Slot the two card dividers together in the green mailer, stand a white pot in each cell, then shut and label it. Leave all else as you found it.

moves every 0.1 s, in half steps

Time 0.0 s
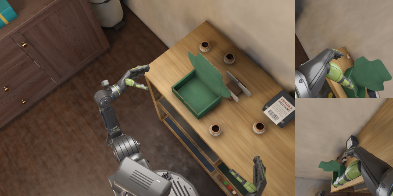C567 R551809301459494591587526541096t515488623i521606624m504606625r487607622l472604602e538879223 L457828409600506497498484401096t515512623i521394624m504394625r487393622l472396602e411891352

R501500498 L501498498
R501496498 L501496498
R501490498e500490500 L501488498e500490500
R503480500e498480499 L501476498e500478500
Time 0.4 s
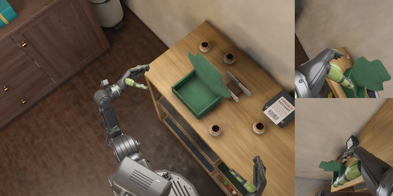C567 R551808301459494591587526541096t515488623i521606624m504606625r487607622l472604602e539878224 L457827409600506497498484401096t515512623i521394624m504394625r487393622l472396602e411890352

R503468500e497470500 L503466500e501468498
R501460498e500460500 L503460500e500460500
R501452498e504454501 L501452498e497456503
R501448498e509450502 L501446498e495452509
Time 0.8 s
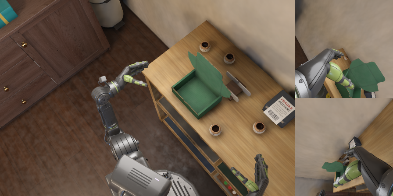C567 R551798301459494591587526541096t515488623i521606624m504606625r487607622l472604602e539869224 L457818409600506497498484401096t515512623i521394624m504394625r487393622l472396602e411882353

R501450498e506452502 L501448498e497454507
R501456498e502458501 L501456498e499458502
R504462498e497462500 L501462498e503462497
R503462497e498462499 L501460498e501462498
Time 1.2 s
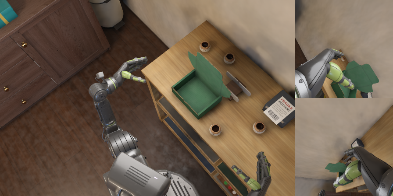C567 R551789301459494591587526541096t515488623i521606624m504606625r487607622l472604602e540860224 L457808409600506497498484401096t515512623i521394624m504394625r487393622l472396602e410872353

R501460498e498462499 L501460498e501460498
R501458498e500460500 L501458498e500460500
R501460498e498462499 L501458498e501460498
R501458498e498460499 L501456498e500458500
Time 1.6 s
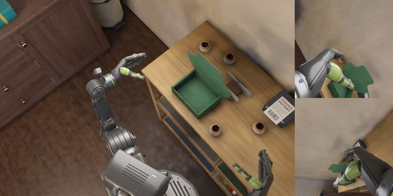C567 R551780301459494591587526541096t515488623i521606624m504606625r487607622l472604602e540851224 L457799409600506497498484401096t515512623i521394624m504394625r487393622l472396602e410863354

R501458498e500458500 L501456498e500458500
R501456498e502458501 L501456498e499458502
R501460498e500460500 L501458498e501460498
R501460498e498460499 L501458498e501460498
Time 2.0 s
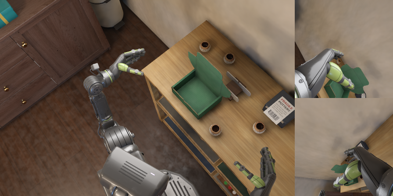C567 R551771302459494591587526541096t515488623i521606624m504606625r487607622l472604602e540842224 L457790409600506497498484401096t515512623i521394624m504394625r487393622l472396602e410854354

R501458498e500458500 L501456498e500458500
R500458497e500460500 L501458498e501460498
R500460497e498460499 L500458497e501460498
R501458498e498460499 L500458497e501460498
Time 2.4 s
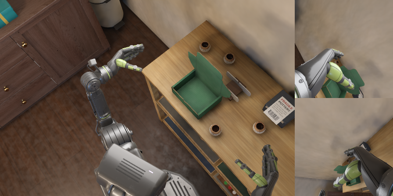C567 R551762302459494591587526541096t515488623i521606624m504606625r487607622l472604602e540833224 L457781409600506497498484401096t515512623i521394624m504394625r487393622l472396602e410845353

R501456498e500458500 L500456497e500458500
R501460496e497460500 L501458498e500460497
R500468497e491468498 L501466498e505464491
R500476497e490476497 L500476497e506474489
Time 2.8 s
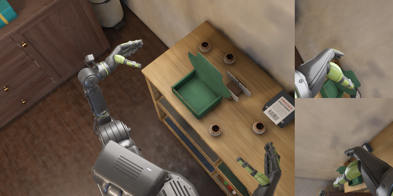C567 R551755302459494591587526541096t515488623i521606624m504606625r487607622l472604602e539825224 L457774409600506497498484401096t515512623i521394624m504394625r487393622l472396602e411837353

Re494488498 L500486497e503486493
hold
hold
R500496497
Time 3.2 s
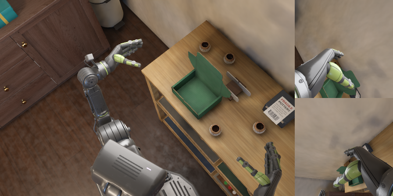C567 R551754301459494591587526541096t515488623i521606624m504606625r487607622l472604602e538823223 L457773409600506497498484401096t515512623i521394624m504394625r487393622l472396602e411835352

hold
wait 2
Ri501500500r500489501l500498501
Ri502500500m501500500r500458494l502476507
Ri502500500m502500500r502437467l506446496
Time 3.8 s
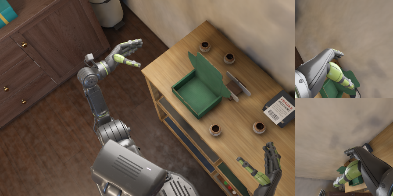C567 R551754301459494591587526541096t515488623i522605624m504606625r487590622l472598605e538823223 L457773409600506497498484401096t515512623i521394624m504394625r487393622l472396602e411835352

Rm502500500r503449447l507439468
Rr502477457l505461455
Rl501489465
Rr500500496l500501484
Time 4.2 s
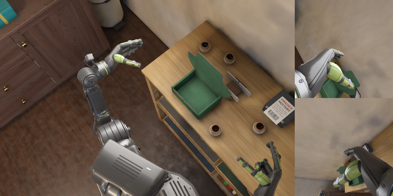C567 R551754301459494591587526541096t515488623i523606624m506606625r490540571l479538566e538823223 L457773409600506497498484401096t515512623i521394624m504394625r487393622l472396602e411835352

Rr500500498l500501494
Rr500500495l501500497
Rr500500498 Li501500500r500511501l500502501
Rr500500498 Li502500500m501500500r500542494l502524507
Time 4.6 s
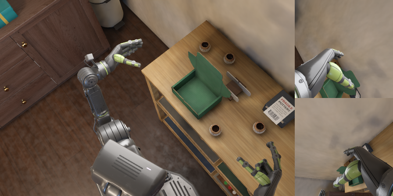C567 R551754301459494591587526541096t515488623i523606624m506606625r490540567l479539560e538823223 L457773409600506497498484401096t515512623i521394624m504394625r487396622l472396603e411835352

Rr500501499 Li502500500m502500500r502563467l506554496
Lr503551448l507561468
Ll505539455
Ll501511465
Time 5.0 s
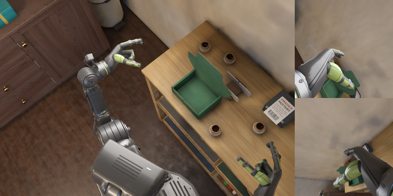C567 R551754301459494591587526541096t515488623i523606624m506606625r490540567l479539560e538823223 L457773409600506497498484401096t515512623i523394624m506394625r490460575l479462577e411835352

Ll500499484
Lr500499495l500499494
Ll501500497 B501501503
B503504512
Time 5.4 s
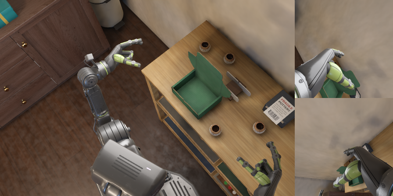C567 R551754302459494591587526541096t515488623i523606624m506606625r490540567l479539560e538823224 L456773409600506497499484401096t515512623i523394624m506394625r490460567l479461561e411835352

Lr500500499 B506507524
B510511537
B512515547
B514518556
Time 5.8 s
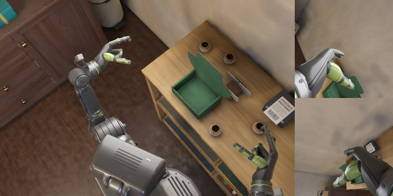C567 R549754317450494586583526550096t515488623i523606624m506606625r490540567l479539560e544823239 L443772414600506508509484402096t515512623i523394624m506394625r490460566l479461560e404835353

B516520564
B518522571
B519523575
B519524577
